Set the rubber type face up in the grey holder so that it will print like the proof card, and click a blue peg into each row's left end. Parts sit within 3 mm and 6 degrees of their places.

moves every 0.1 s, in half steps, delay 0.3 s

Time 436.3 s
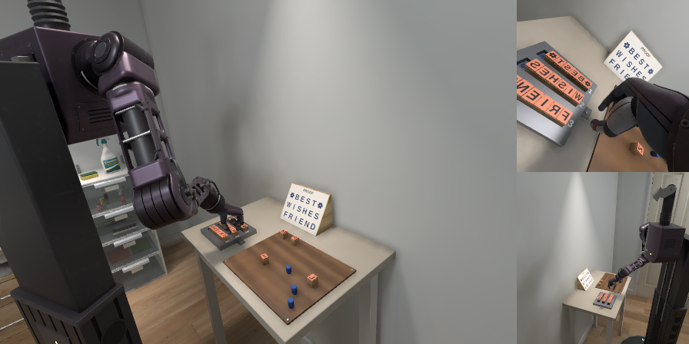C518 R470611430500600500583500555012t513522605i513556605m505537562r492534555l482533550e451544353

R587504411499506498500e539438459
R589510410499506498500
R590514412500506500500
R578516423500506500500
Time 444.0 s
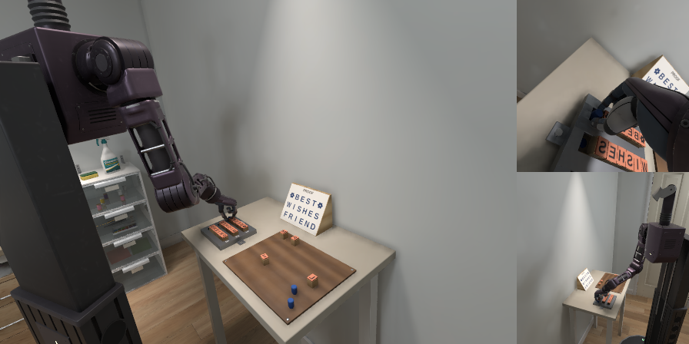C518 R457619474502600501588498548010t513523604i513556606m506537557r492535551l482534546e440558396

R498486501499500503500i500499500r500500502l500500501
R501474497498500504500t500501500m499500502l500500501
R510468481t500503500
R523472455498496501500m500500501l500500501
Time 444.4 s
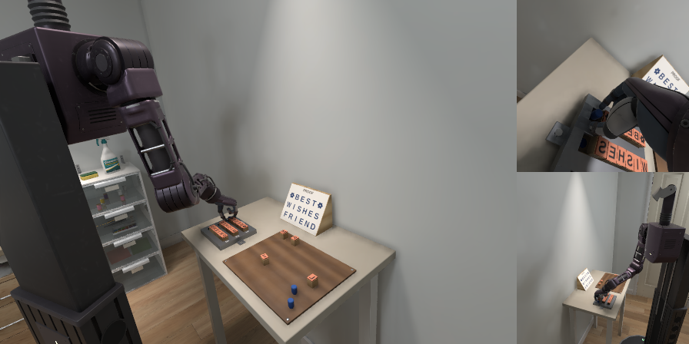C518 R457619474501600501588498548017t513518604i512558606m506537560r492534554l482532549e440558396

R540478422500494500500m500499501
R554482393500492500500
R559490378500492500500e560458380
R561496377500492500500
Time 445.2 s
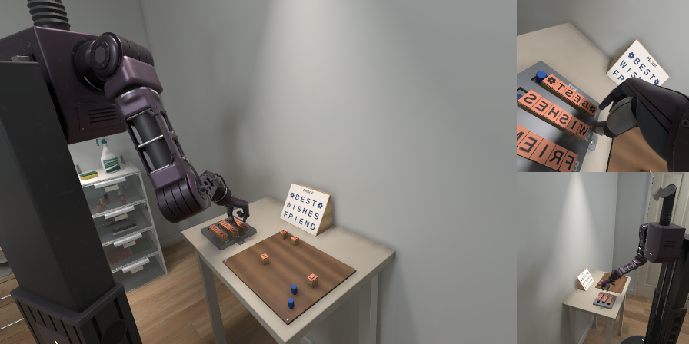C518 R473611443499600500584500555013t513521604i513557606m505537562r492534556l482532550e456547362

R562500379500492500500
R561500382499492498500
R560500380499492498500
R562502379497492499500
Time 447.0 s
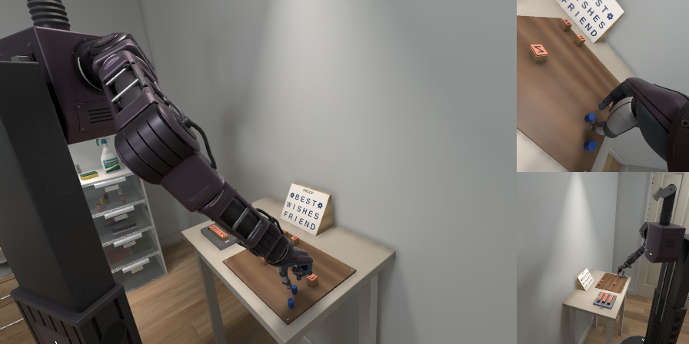C518 R507615374500600500573500568013t513521604i513557606m505537562r492534556l482532550e463517333

hold
R499508503
R499518503t500504500i501493500
R499522503
R498520501t500504500i501493499
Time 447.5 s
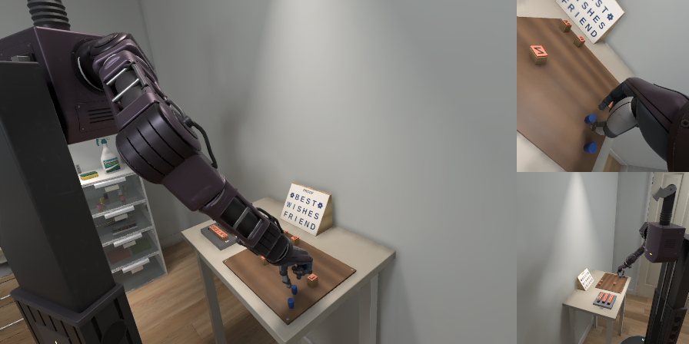C518 R508615375500600500573500568013t513521604i513557606m505537562r492534556l482532550e463517333

R498514501t500504500i500493499
Rt500504500i500494500
R499502503t500503499i500496499
Rt500507498i501493497m500500498r500500497l501501498
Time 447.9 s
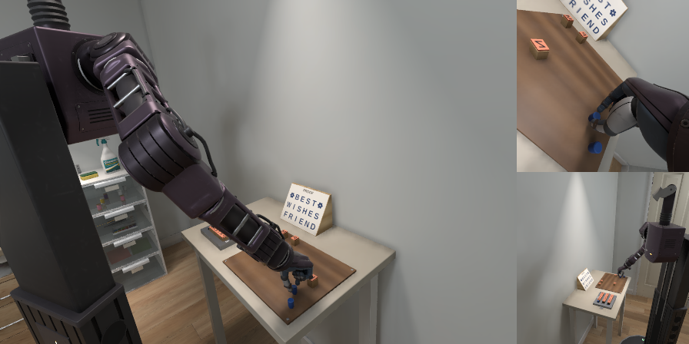C518 R508619375500600500573500568006t513525604i514550605m505536562r492534556l482532550e461521335

Rm500500497
Rt501510498i502491497l501500498
Rm500500497r500500498l500500498
R498498501t501509498r499500498l500500498
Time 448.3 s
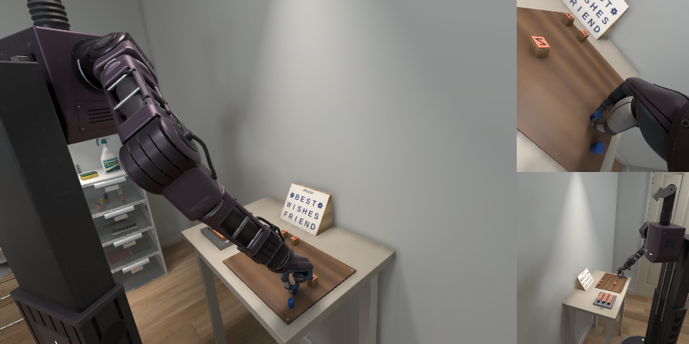C518 R508620375500600500573500568004t513525604i513548605m505537561r492534554l482533549e462521335

R498486501
R497472506m500500497r500500498l500500498
R488458523
R473454545
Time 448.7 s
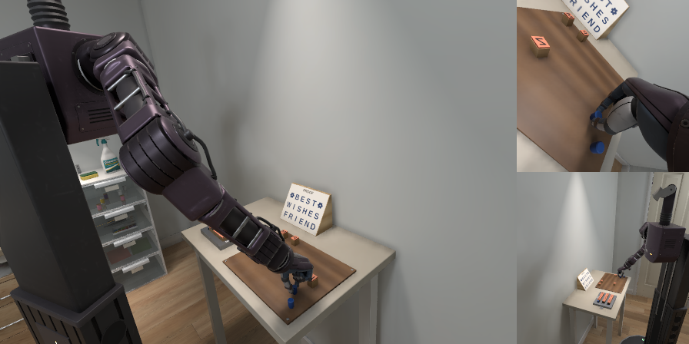C518 R507619375500600500573500568004t512526605i514549606m505537558r492534551l482533546e462520334

R451464579m500501499r500501499l500501499e523478500
R433480605e523504517
R427492618e519530529
R425498619e510548538
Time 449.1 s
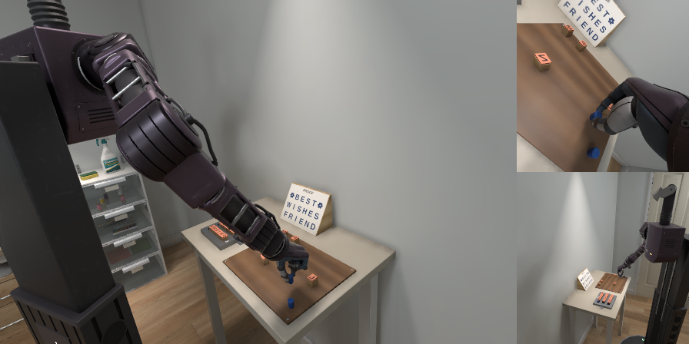C518 R504611381500600500574500568004t512526605i514549606m505537555r492534550l482533545e465514332

R423500620r499501499
R424500617
R426500616
R427500618
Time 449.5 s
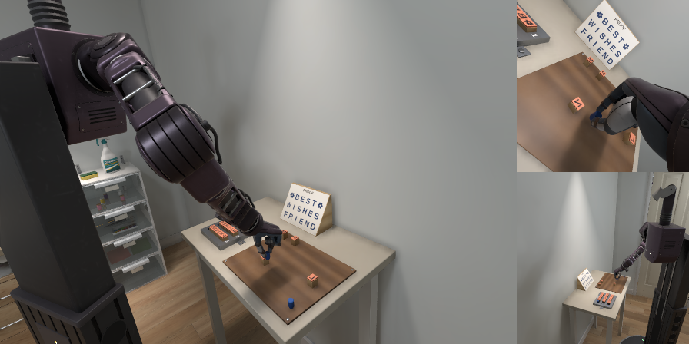C518 R487610408500600500574500568004t512526605i514549606m505538554r492535549l482534544e467523340

R425500619e466580577
R424500617e461574585
R425500619e453570591
R427500618e447564597
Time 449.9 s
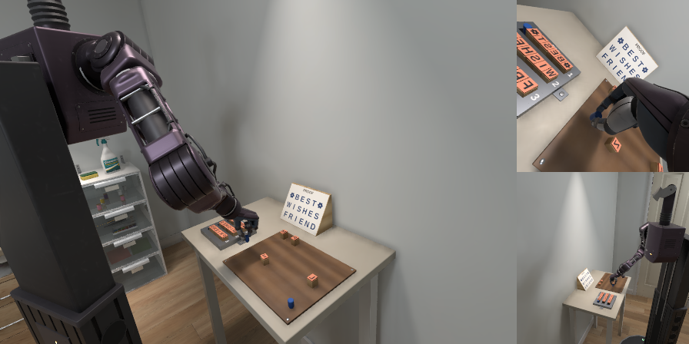C518 R474610429500600500574500568004t512526605i514549606m505538554r491535548l482534544e460540353

R426506616e443554602
R427512611e444542603
R442512588
R460510560t502509497
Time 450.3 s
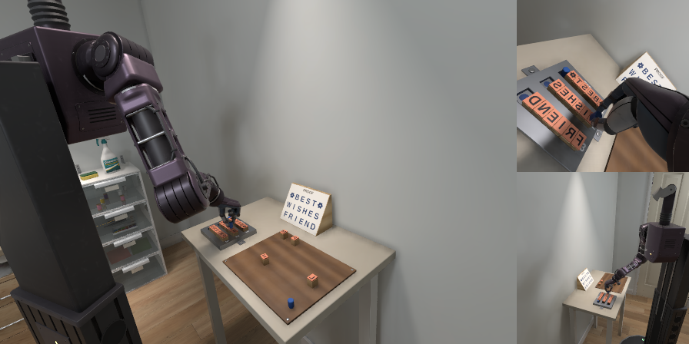C518 R459610453500600500573500568004t512526605i514549606m505538554r491535548l482534544e450554374

R480506530
hold
hold
hold
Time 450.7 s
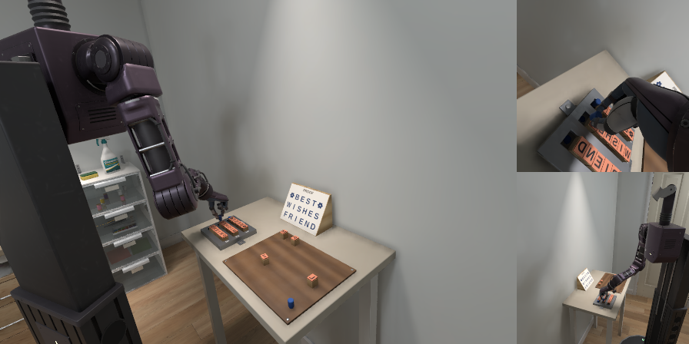C518 R448613469500600499573500568004t513526604i514549606m505538554r491535548l482534544e442557387

hold
hold
R499502498
hold
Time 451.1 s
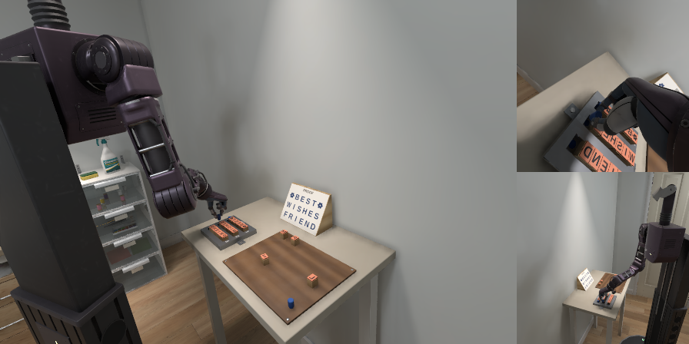C518 R448613470500600500573500568004t513526604i514549606m505538554r491535548l482534544e442557387

hold
hold
R497512499500500496500
R497522499500500493500
R499518498
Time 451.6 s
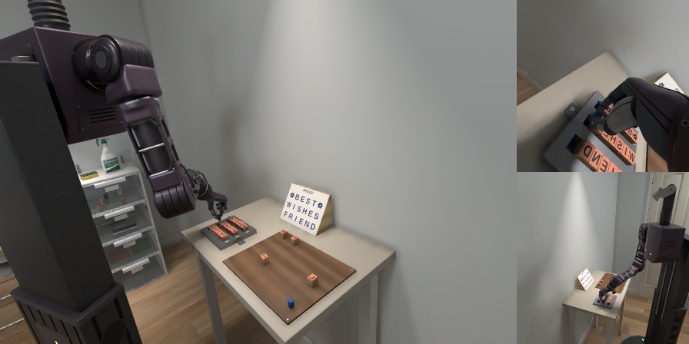C518 R448613469500600500573500568004t513526604i514549606m505538554r491535548l482534544e442557387

R502510496
R502512496
R499516498
R498514501
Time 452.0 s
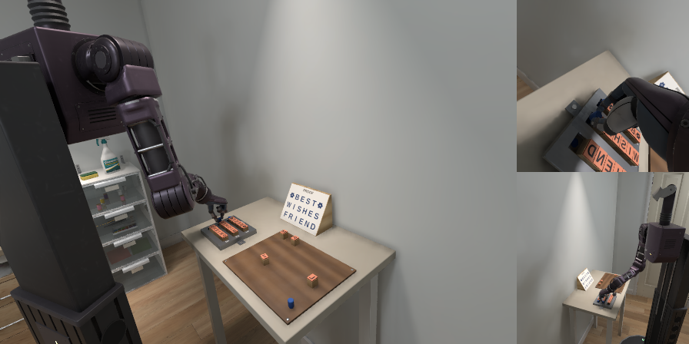C518 R449617469503600500573498568004t513526604i514549606m505538554r491535548l482534544e441558387

R498508501
R498504501
hold
hold
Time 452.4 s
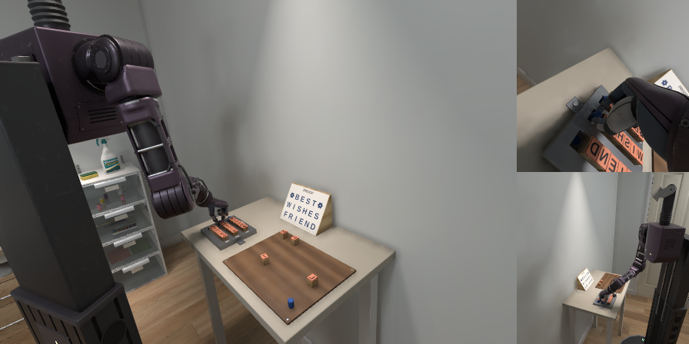C518 R449619468503600500573498568004t513526604i514549606m505538554r491535548l482534544e441558387

Rt501506499i500493498
Rt501502500i500498500
Rt500499500i500501500
Rt500497500i500503500
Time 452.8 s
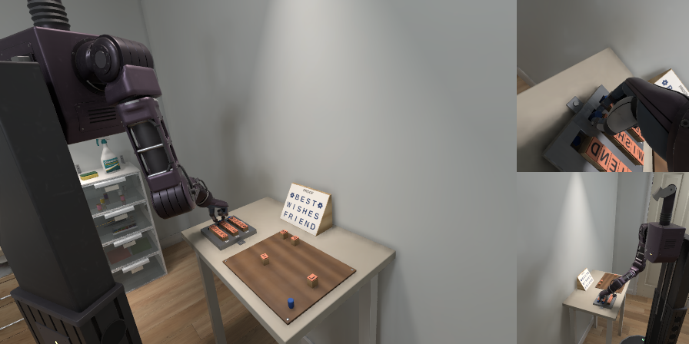C518 R449619468503600500573498568005t513526604i514549606m505538554r491535548l482534544e441558387

Rt500495500i500505500
Rt500494500i500508499m500500502r500499502l500499503
Rt499498500i499506499m500499505r501498503
Rm500499505r500499505
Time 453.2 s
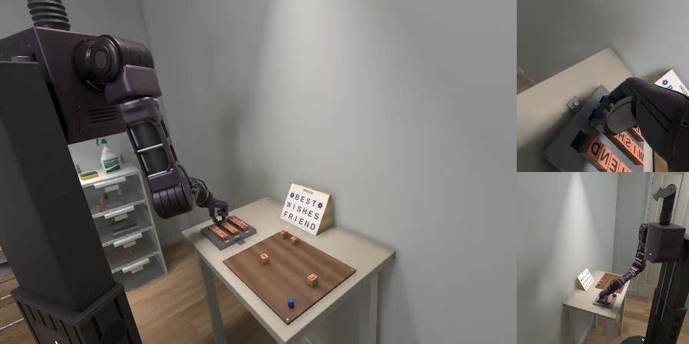C518 R449619468503600500573498568011t513522605i514553606m505538555r491535548l482534544e441558387

R498498501t500501500i499500500m500500502
R498486501498500501500m500500502r500501503l500500501
R499474498497498502500m500500502r500500502l500500501
R509468483498494504500l501500501
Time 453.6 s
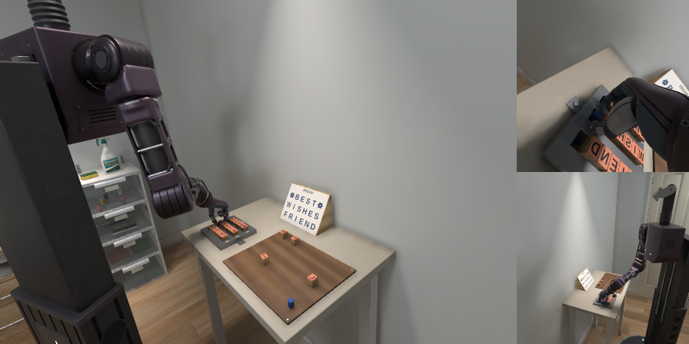C518 R449619468503600500573498568014t512521604i513558605m505537559r491534553l482533547e441558387

R523470459498490501500m500500502l501500501
R541476426500482500500l500500501
R552484401500474500500l500500501e584452397
R558492388501472502500l500500501e593432394
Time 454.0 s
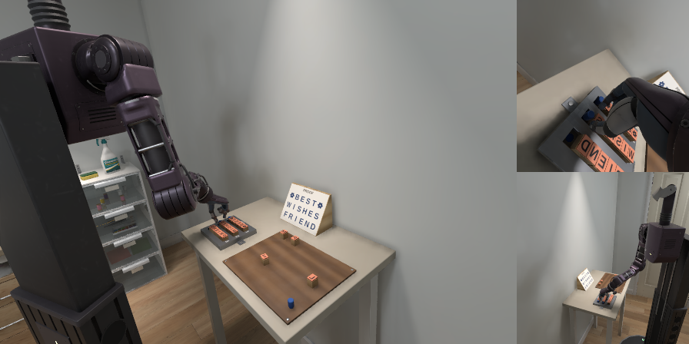C518 R452613463502600498570500572013t513521604i513557605m505537562r491534555l482533548e445556382

R560496387500472500500e589418403
R558500388500470500500l500500501
R559500390500470500500
R559500390499472503500
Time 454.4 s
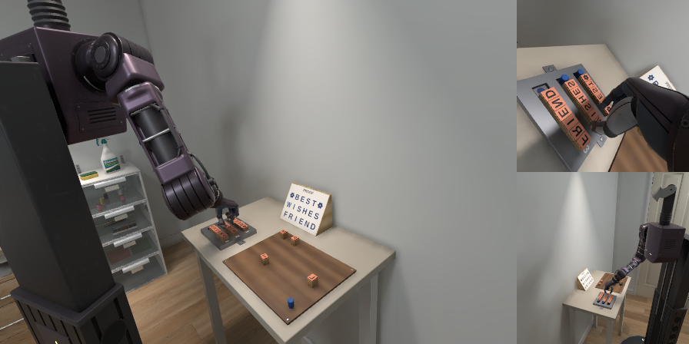C518 R463611442502600499556500583013t513521604i513557605m505537562r491534555l482533549e462544361

R559500390498472501500
R560500387500472500500l501500500
R559500390500470500500
R558500388500470500500
